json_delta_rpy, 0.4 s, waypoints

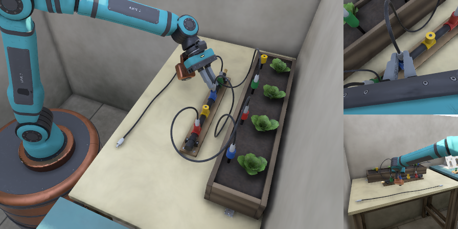R 817 135 95, 60 -50 -63, -64 -76 -1, 12. Camera 843 -642 762, -15 66 -74, 97 23 0

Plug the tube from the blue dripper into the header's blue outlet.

{"arm": {"position": {"x": 1.2, "y": -1.6, "z": -23.3}, "rotation": {"roll": 1.0, "pitch": 1.7, "yaw": 0.0}, "grip": 0.00}}
